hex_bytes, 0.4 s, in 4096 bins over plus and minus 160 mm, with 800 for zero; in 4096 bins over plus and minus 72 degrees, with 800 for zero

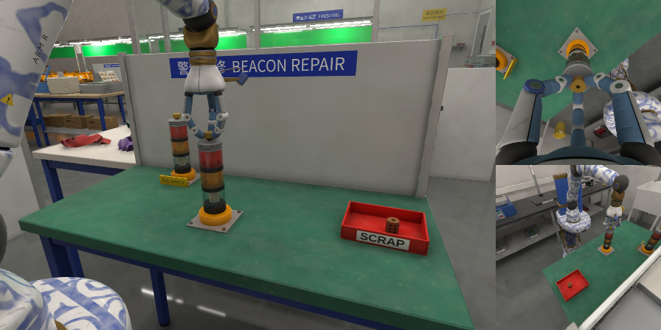R -96 156 687, 0 100 -1, -16 -1 -99, 21, tips 0 -18 146, 15 9 146, -16 9 146. Base. Camera 389, -1 33 94, 100 3 0

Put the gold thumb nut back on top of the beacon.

80780E7FE7FE7F89DEF5280080080080080080080D810801800800800
